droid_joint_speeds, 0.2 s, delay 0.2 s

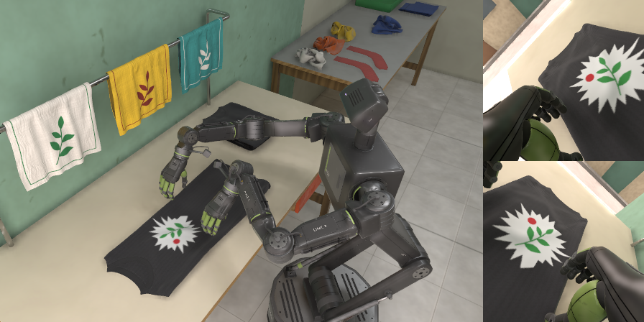R joints 73 26 -57 58 79 -70 -27, 650 -156 881, -1 0 -100, 65 76 -1, 61, tips 15 9 124, 21 85 125, 4 85 125, -13 85 122, -28 88 109. L joints 74 10 -73 92 36 -116 100, 520 27 886, 0 0 -100, -81 -58 0, 62, tips 15 -8 125, 21 -85 125, 4 -85 125, -13 -85 122, -28 -88 109. Torso joints 340. Base. Camera 597 997 1968, -13 -76 -63, -99 14 3

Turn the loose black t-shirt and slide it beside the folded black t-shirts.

[-0.03, -0.13, -0.01, -0.24, 0.00, 0.10, -0.15, 0.36, 0.000, 0.000, 0.000, 0.000, 0.000, 0.000, 0.000, 0.000, 0.000, 0.000, 0.000, 0.000, 0.000, 0.000, 0.000, 0.08, -0.11, -0.31, -0.11, 0.18, 0.13, 0.35, 0.35, 0.000, 0.000, 0.000, 0.000, 0.000, 0.000, 0.000, 0.000, 0.000, 0.000, 0.000, 0.000, 0.000, 0.000, 0.000, -0.001, 0.000, 0.000, 0.00]
